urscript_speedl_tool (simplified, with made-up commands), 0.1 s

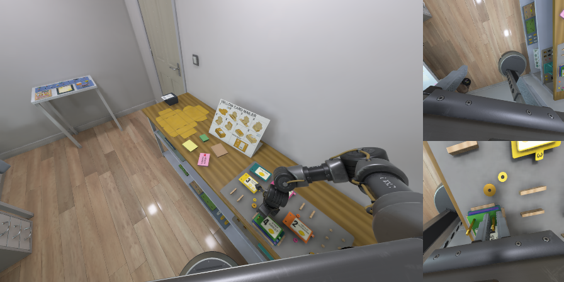R 264 771 239, 0 100 0, 76 0 65, 14. L -501 248 158, 0 100 0, 99 0 12, 110. Base. Head -7 46. Camera 818, 0 72 70, 100 0 0

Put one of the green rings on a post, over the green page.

right: speedl(in_tool([0.003, 0.002, 0.011, 0.00, 0.00, 0.00]), a=5)
right: rq_move(187)
left: speedl(in_tool([0.000, 0.000, 0.000, 0.00, 0.00, 0.00]), a=5)
left: rq_move(0)
set_base([0.000, 0.000, 0.00])
set_head([0.00, 0.00])
